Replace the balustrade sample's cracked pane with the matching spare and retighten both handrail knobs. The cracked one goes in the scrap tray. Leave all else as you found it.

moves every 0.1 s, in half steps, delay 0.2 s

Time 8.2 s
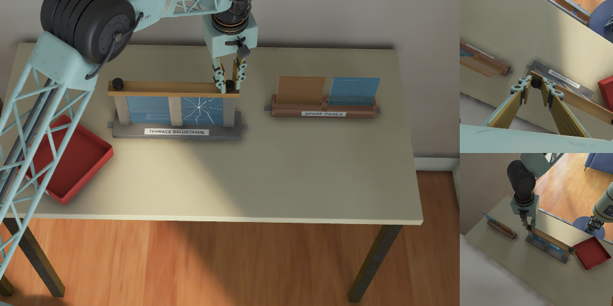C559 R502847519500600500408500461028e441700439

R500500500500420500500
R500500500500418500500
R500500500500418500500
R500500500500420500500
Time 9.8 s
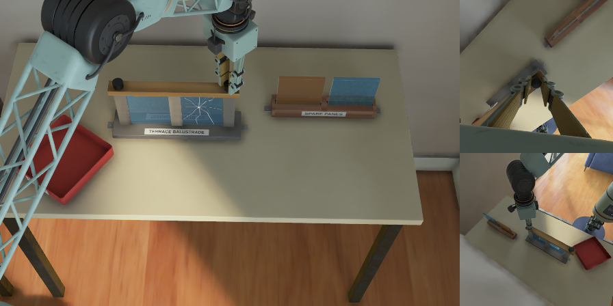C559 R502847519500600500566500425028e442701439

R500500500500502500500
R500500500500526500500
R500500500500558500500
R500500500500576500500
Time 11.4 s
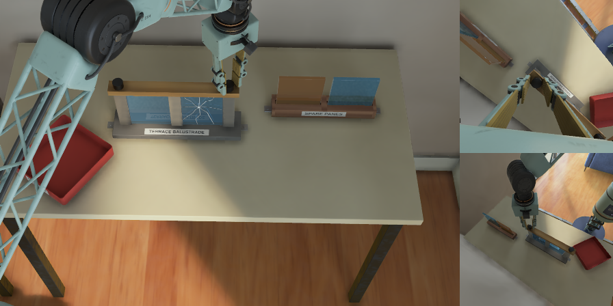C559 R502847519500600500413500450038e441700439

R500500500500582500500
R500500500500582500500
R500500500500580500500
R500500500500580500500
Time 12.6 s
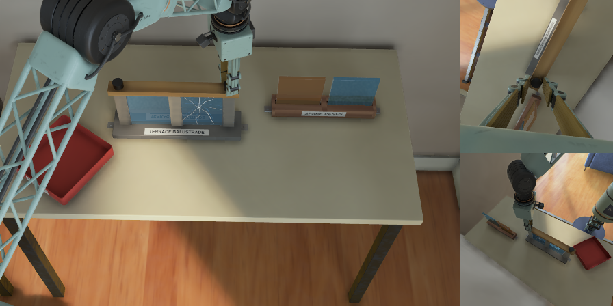C559 R502847519500600500477500597038e441700439

R500500500500580500500
R500500500500580500500
R500500500500580500500
R500500500500580500500
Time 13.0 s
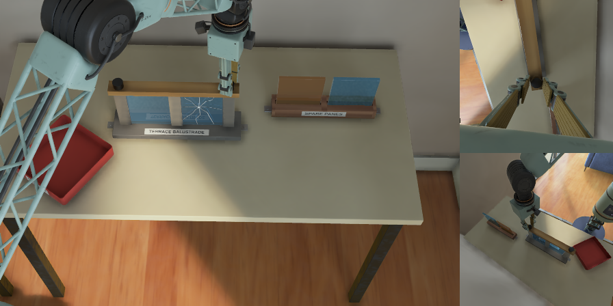C559 R502847519500600500538500593038e442701439

R500500500500580500500
R500500500500582500500
R500500500500582500500
R500500500500580500500
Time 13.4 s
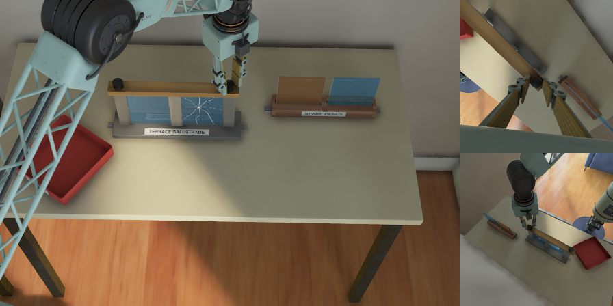C559 R502847519500600500584500554038e442701439

R500500500500580500500
R500500500500580500500
R500500500500576500485
R500500500500550500500
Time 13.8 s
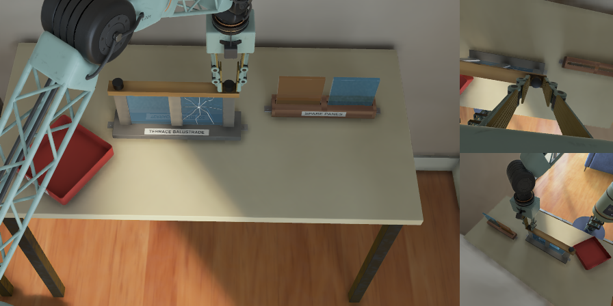C559 R502847519500600500600500494038e442700439

R500500500500518500500
hold
R500500500
hold
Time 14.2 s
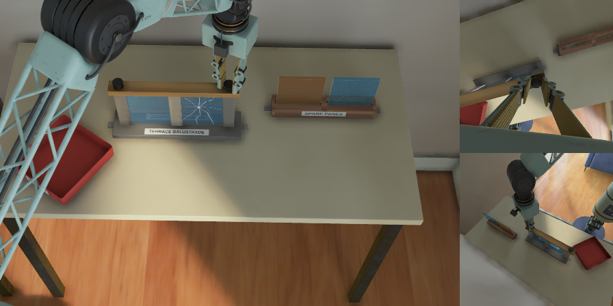C559 R502847519500600500591500458030e442700439

hold
R500500500500500500492
hold
hold
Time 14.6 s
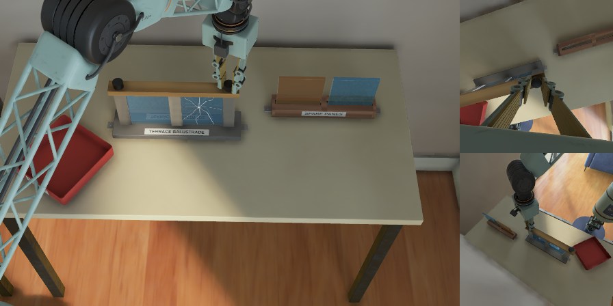C559 R502847519500600500591500458029e442700439

hold
hold
R500500500500466500500
R500500500500432500500
R500500500500420500500
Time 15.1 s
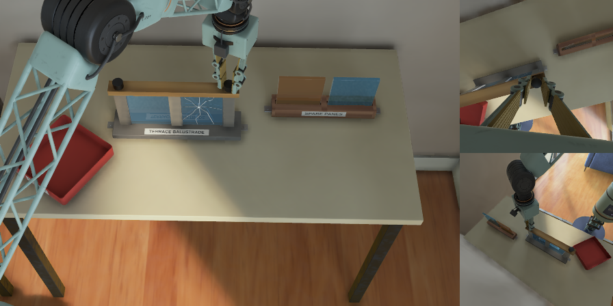C559 R502847519500600500592500461029e442700439

R500500500500420500500
R500500500500418500500
R500500500500418500500
R500500500500420500500
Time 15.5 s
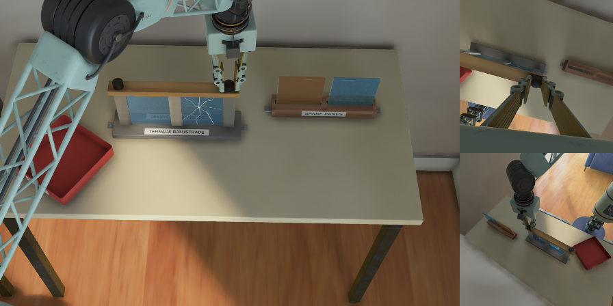C559 R502847519500600500598500521029e442701439

R500500500500420500500
R500500500500420500500
R500500500500418500500
R500500500500418500500
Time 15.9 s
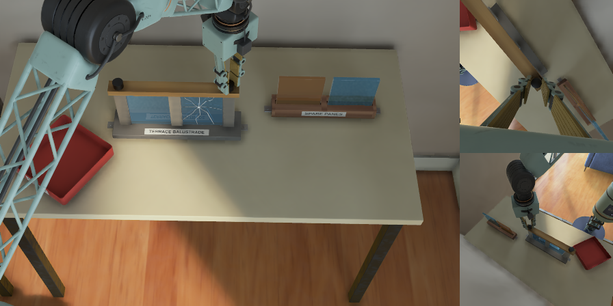C559 R502847519500600500568500574029e442701439

R500500500500420500500
R500500500500420500500
R500500500500420500500
R500500500500420500500
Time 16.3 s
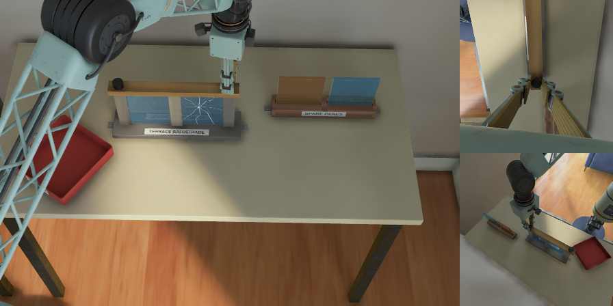C559 R502847519500600500512500599029e442701439

R500500500500420500500
R500500500500418500500
R500500500500418500500
R500500500500420500500
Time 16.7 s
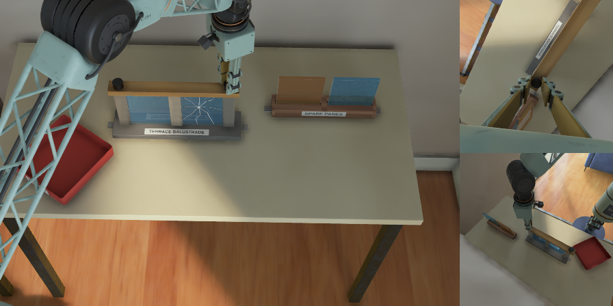C559 R502847519500600500452500588029e441701439

R500500500500420500500
R500500500500420500500
R500500500500418500500
R500500500500418500500
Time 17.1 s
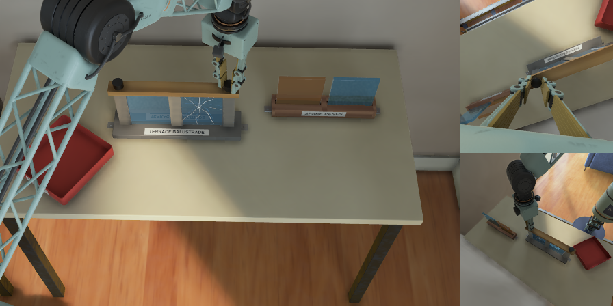C559 R502846519500600500410500544029e441700439

R500500500500420500500
R500500500500420500500
R500500500500420500500
R500500500500420500500
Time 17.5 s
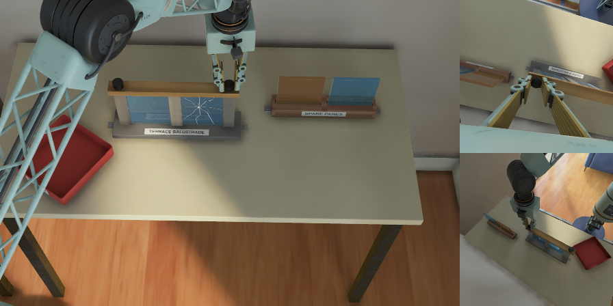C559 R502846519500600500401500483029e441700439

R500500500500418500500
R500500500500418500500
R500500500500420500500
R500500500500420500500
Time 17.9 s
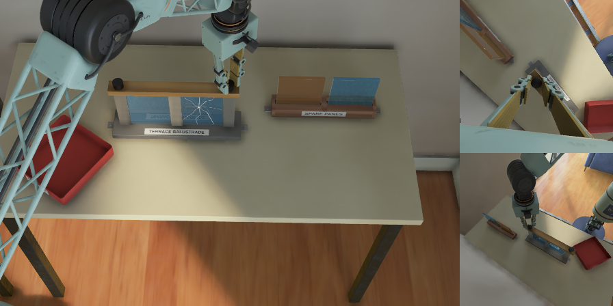C559 R502846519500600500430500429029e441700439

R500500500500418500500
R500500500500420500500
R500498500500420500500
R500498500500418500500
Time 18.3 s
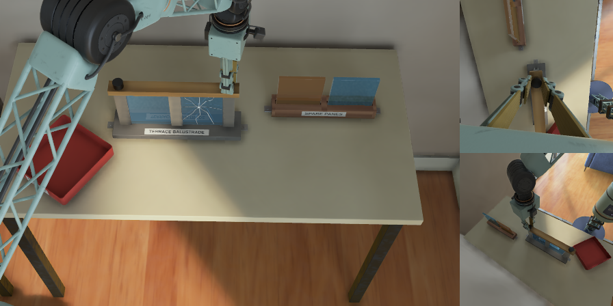C559 R502846519500600500484500401029e441700439

R500496500500418500500
R500496500500420500500
R500494500500430500500
R500494500500460500500
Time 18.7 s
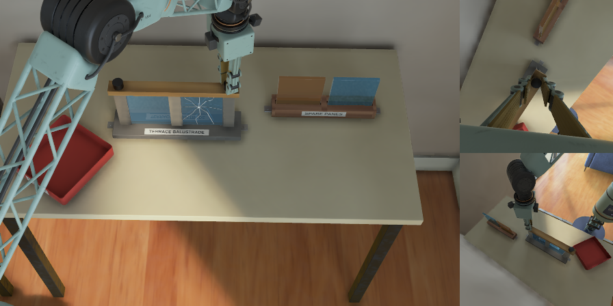C559 R502846519500600500545500411029e441700439

hold
hold
R500500500500500500500
hold
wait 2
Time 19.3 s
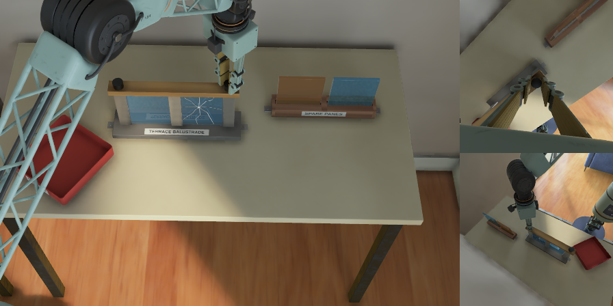C559 R502846519500600500566500425029e441700439

hold
R500500500500500500510
R500500500500500500509
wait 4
R500498500500518500500
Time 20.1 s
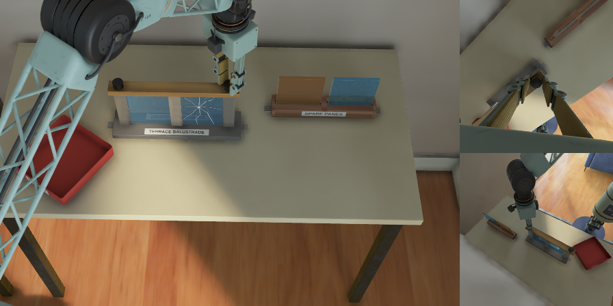C559 R502846519500600500566500425038e441700439

R500498500500548500500
R500496500500566500500
R500498500500574500500
R500498500500578500500
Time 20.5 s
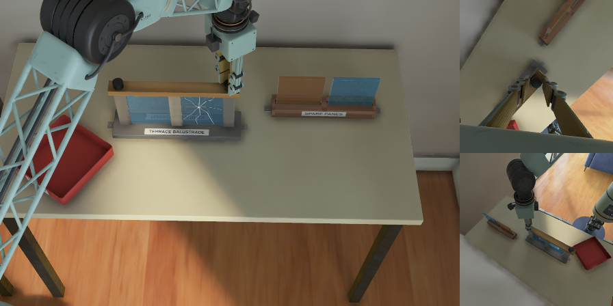C559 R502846519500600500547500412038e441700439

R500500500500580500500
R500500500500582500500
R500502500500582500500
R500502500500580500500
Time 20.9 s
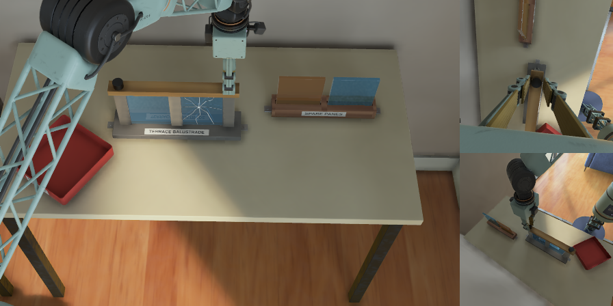C559 R502846519500600500489500401038e441700438

R500500500500580500500
R500500500500580500500
R500500500500580500500
R500500500500580500500
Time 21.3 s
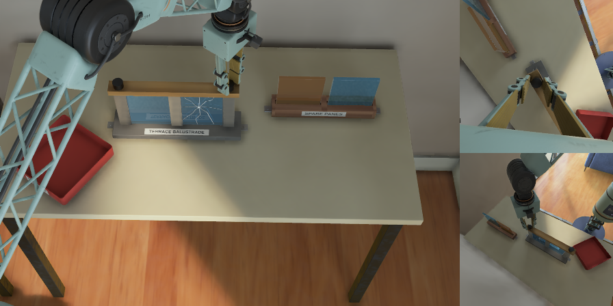C559 R502846519500600500433500426038e441700438

R500500500500582500500
R500500500500582500500
R500502500500580500500
R500500500500580500500
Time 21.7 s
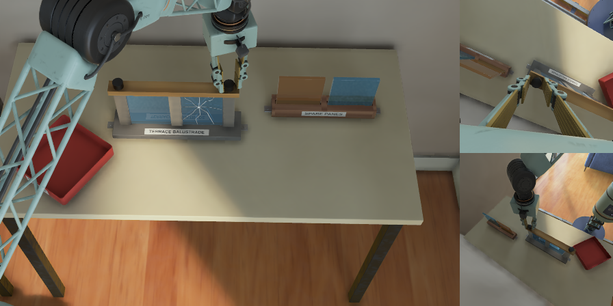C559 R502846519500600500402500479038e441700439

R500500500500580500500
R500500500502580501500
R500500500502582501500
R500500500499582502500
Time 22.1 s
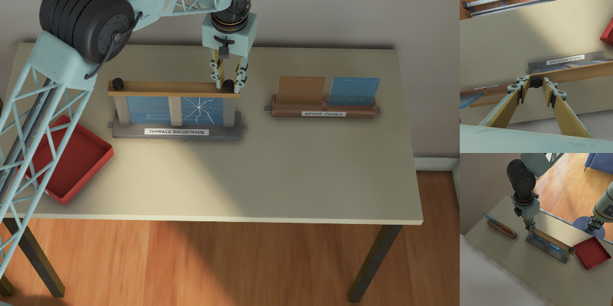C559 R502846519501600500408500539038e441700439

R500500500499580502500
R500502500500580500500
R501500498500580500500
R500500500500580500500
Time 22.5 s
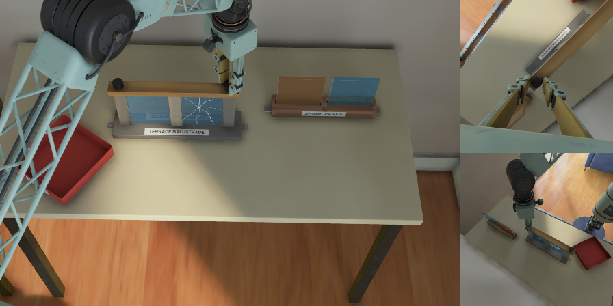C559 R502846519500600500448500586038e441700439

R500500500500580500500
R500500500500580500500
R500502500500582500500
R500502500500582500500
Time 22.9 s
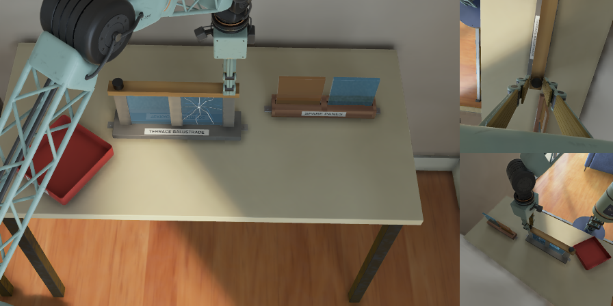C559 R502846519500600500507500600038e441700439

R500500500500580500500
R500500500500580500500
R500500500500580500500
R500500500500580500500
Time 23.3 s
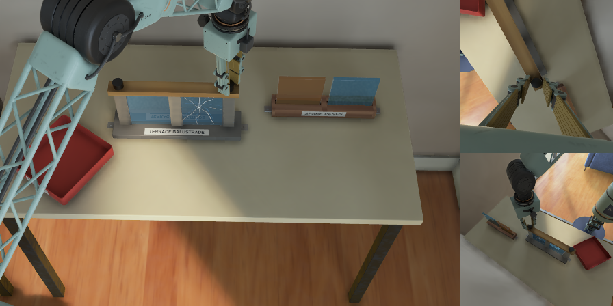C559 R502846519500600500564500577038e441700439

R500500500500582500500
R500500500500582500500
R500500500500580500500
R500500500500580500500
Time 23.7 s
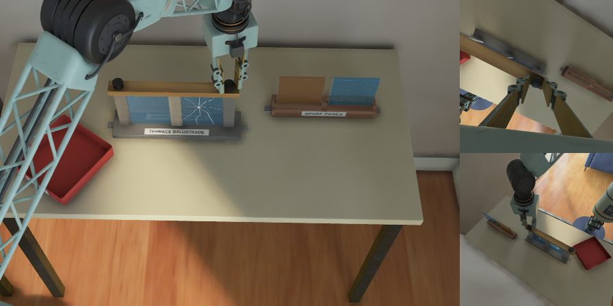C559 R502846519500600500597500525038e441700439

R500500500500580500500
R500500500500564500485
R500502500500534500500
hold
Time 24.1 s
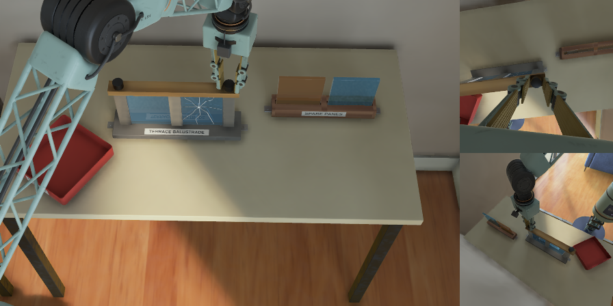C559 R502846519500600500594500466038e441700439

R500500500
hold
hold
R500500500500498500493
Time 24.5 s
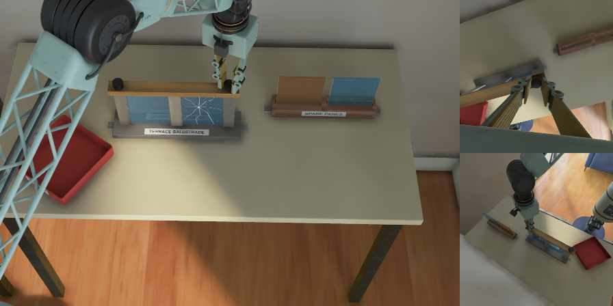C559 R502846519500600500590500457028e442700439

hold
R500500500500500500504
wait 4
R500500500500466500500
R500500500500432500500
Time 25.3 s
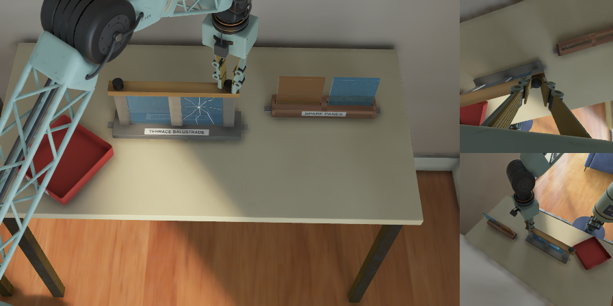C559 R502846519500600500591500458028e441700439

R500500500500420500500
R500500500500418500500
R500500500500418500500
R500500500500420500500
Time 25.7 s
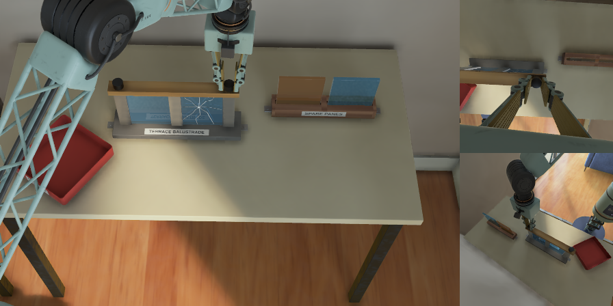C559 R502846519500600500600500497028e441700439

R500500500500420500500
R500500500500418500500
R500500500500418500500
R500500500500420500500
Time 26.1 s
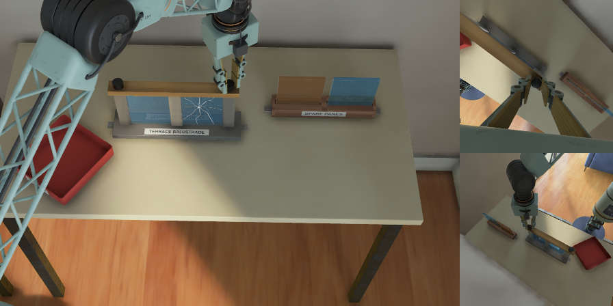C559 R502846519500600500583500556028e441700439

R500500500500420500500
R500500500500420500500
R500500500500420500500
R500500500500418500500
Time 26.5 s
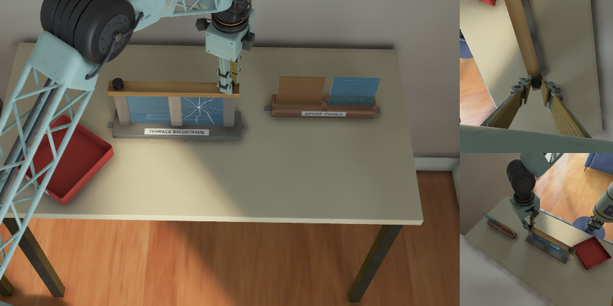C559 R502846519500600500535500594028e441700439

R500500500500418500500
R500498500500420500500
R500498500500420500500
R500498500500418500500
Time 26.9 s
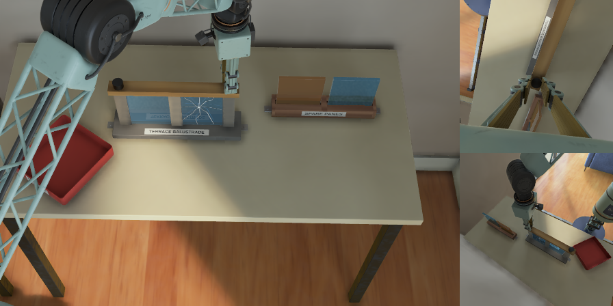C559 R502846519500600500473500596028e441700439

R500498500500418500500
R500498500500420500500
R500498500500420500500
R500498500500420500500
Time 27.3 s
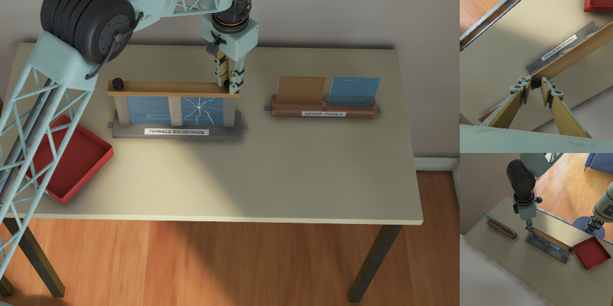C559 R502846519500600500422500563028e441700439

R500498500500420500500
R500498500500418500500
R501498498500418500500
R501498498500420500500
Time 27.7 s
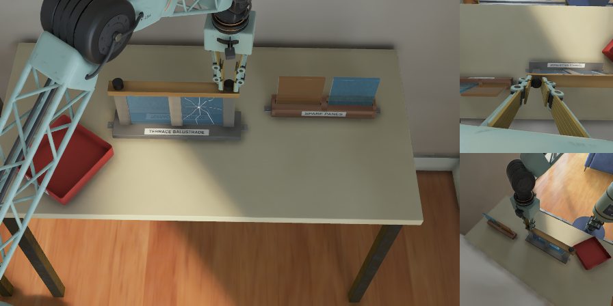C559 R502846519500600500400500506028e441700439

R500498500500420500500
R500498500500420500500
R500498500500420500500
R501498498500418500500
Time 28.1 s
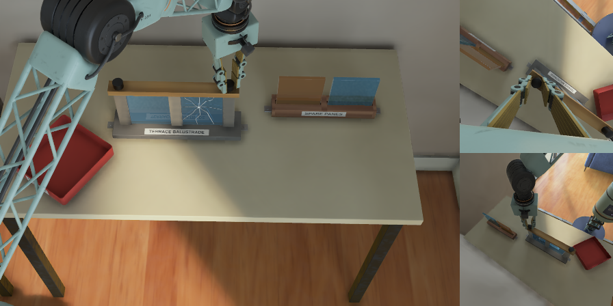C559 R502846519500600500415500447028e441700439

R501498498500418500500
R500498500500420500500
R500498500500420500500
R500498500500420500500
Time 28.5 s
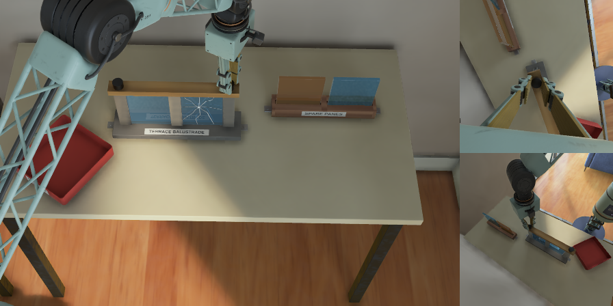C559 R502846519500600500462500407028e441700439

R500496500500418500500
R500496500500418500500
R500494500500420500500
R500494500500430500500
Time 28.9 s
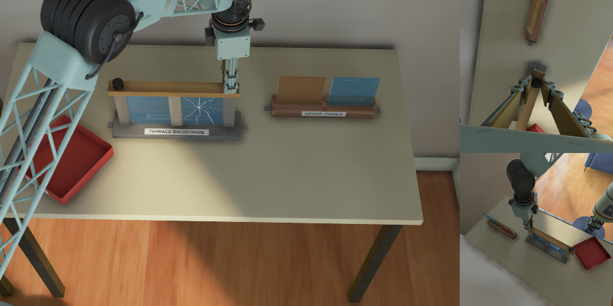C559 R502846519500600500523500403028e441700439

R500494500500460500500
hold
hold
R500500500500500500500
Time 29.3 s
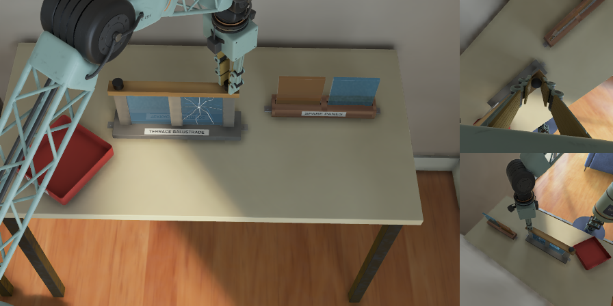C559 R502846519500600500566500424028e441700439

hold
hold
hold
hold
R500500500500500500510
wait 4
